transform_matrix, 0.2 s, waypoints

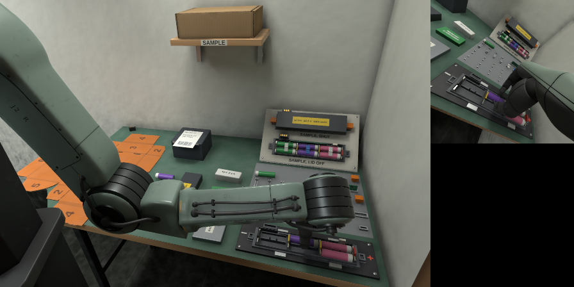R 89 -534 47, 3 -1 -100, 90 -43 3, 15, tips 19 32 148, 20 80 150, 8 53 86, -14 48 79. Base. Camera -344 -315 578, 86 -4 -51, -9 -99 -6
matrix: 0.430 0.902 0.029 0.089 0.903 -0.430 -0.015 -0.534 -0.001 0.033 -0.999 0.047; gripper: 0.015; thumb: 0.019 0.032 0.148; index: 0.020 0.080 0.150; middle: 0.008 0.053 0.086; ring: -0.014 0.048 0.079
base: 0.000 0.000 0.000

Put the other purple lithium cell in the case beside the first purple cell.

matrix: 0.430 0.902 0.037 0.100 0.903 -0.431 0.003 -0.521 0.019 0.033 -0.999 0.062; index: 0.020 0.079 0.150; middle: 0.007 0.053 0.089; ring: -0.014 0.048 0.080
